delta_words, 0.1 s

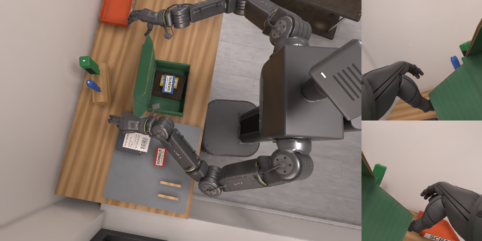R -167 842 508, -59 80 -11, -78 -52 35, 68, tips 13 -1 104, 18 80 106, 4 80 106, -11 80 102, -23 78 91. L -225 843 119, -54 80 27, 84 53 10, 68, tips 12 1 105, 20 -79 105, 5 -79 105, -8 -34 55, -18 -33 50. Base. Camera 1865, 2 99 13, 100 -2 0

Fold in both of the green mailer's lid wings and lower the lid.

R right 13 up 2 near 13 close 1t500500500m500500500l499503499 L right 15 up 2 away 8 close 1t500500500i500499500m500500500r500500500l500500499 B500500500
